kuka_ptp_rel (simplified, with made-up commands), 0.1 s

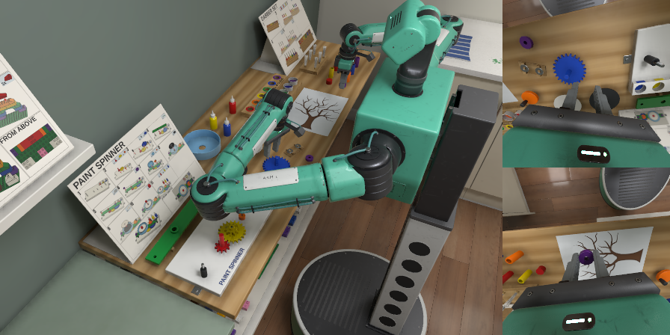R joints 89 102 -88 137 -90 90 -151, 326 -454 125, 0 0 -100, -9 100 0, 27. L joints 76 29 -77 128 78 -100 75, 420 55 121, 10 -5 -99, 35 94 -1, 31. Torso joints 682. Base. Camera 0 1052 1050, 33 -66 -68, -90 -44 0

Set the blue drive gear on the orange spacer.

R: PTP_REL {A1 0.01, A2 -0.05, A3 0.03, A4 0.05, A5 0.01, A6 0.04, A7 0.10}
R: GRIP(0.0)
L: PTP_REL {A1 0.62, A2 -2.52, A3 -1.51, A4 -2.41, A5 0.87, A6 0.41, A7 2.84}
